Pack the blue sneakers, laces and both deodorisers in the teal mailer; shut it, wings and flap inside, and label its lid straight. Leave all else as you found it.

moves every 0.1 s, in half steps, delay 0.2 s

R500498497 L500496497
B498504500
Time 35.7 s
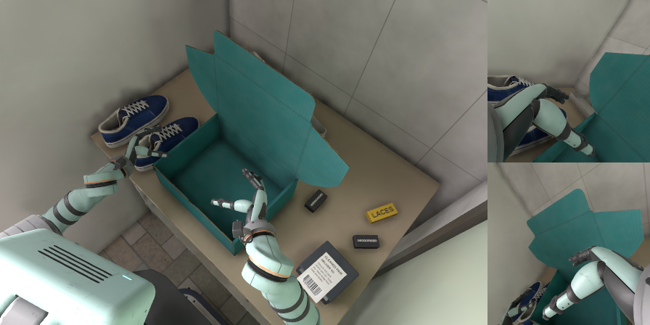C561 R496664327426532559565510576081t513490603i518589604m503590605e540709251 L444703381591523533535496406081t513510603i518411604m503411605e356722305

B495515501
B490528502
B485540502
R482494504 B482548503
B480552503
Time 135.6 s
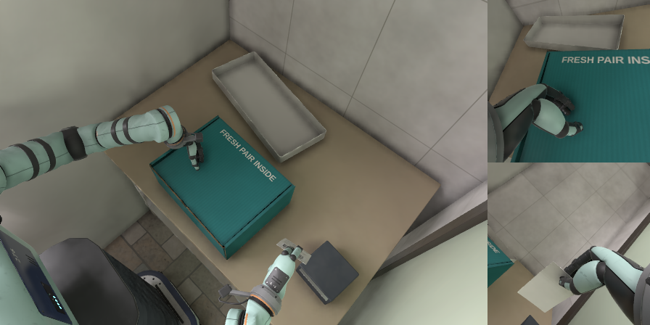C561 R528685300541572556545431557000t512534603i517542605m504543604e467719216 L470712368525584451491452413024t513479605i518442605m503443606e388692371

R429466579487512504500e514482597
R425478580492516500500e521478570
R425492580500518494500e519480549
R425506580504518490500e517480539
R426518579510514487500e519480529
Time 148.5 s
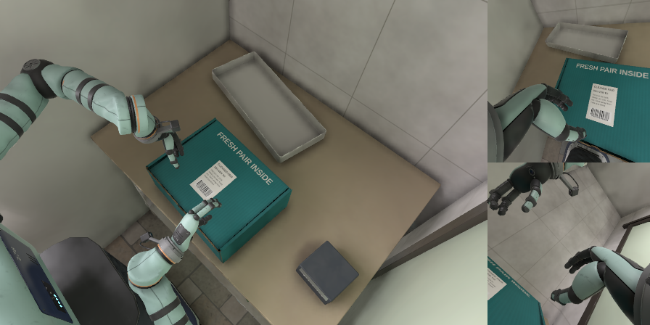C561 R483693325564547560534412532045t513511605i518568605m503568605e483711227 L461686357531584455503452413045t513489605i518432606m503431606e382650389

done
